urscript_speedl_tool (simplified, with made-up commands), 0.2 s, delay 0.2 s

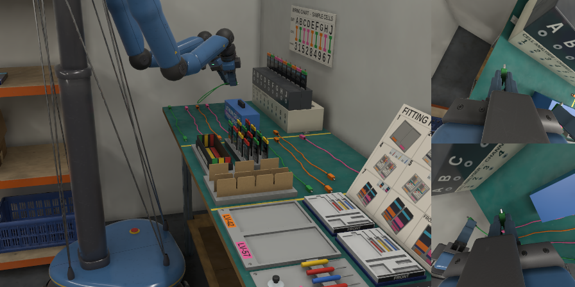R 74 481 2048, 17 91 38, -10 40 -91, 12. L 56 514 2196, 48 88 2, 49 -25 -84, 12. Base. Camera 622, 0 35 94, 100 1 0

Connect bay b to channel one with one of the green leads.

right: speedl(in_tool([0.133, -0.114, 0.095, 0.21, -0.27, -0.49]), a=5)
right: rq_move(255)
left: speedl(in_tool([0.044, 0.039, 0.160, -0.26, -0.16, 0.45]), a=5)
left: rq_move(254)
set_base([0.000, 0.000, 0.00])
